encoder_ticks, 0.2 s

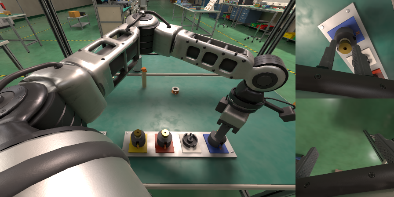R joints 41 106 -6 114 -61 116 -145, 250 -420 282, 0 1 -100, 20 98 1, 110. L joints 100 27 -101 103 97 -82 169, 416 71 73, 0 0 -100, -100 -8 0, 32. Torso joints 324. Base. Head 49 41. Camera 96 63 405, 50 56 -66, 75 -66 0
2516,3260,1983,3343,1356,3371,404,110,3185,2357,897,3219,3155,1118,3968,32,324,0,0,2048,2601,2518

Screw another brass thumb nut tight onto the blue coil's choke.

2516,3260,1983,3344,1356,3371,404,110,3185,2357,897,3218,3155,1118,3968,14,324,0,0,2048,2601,2518
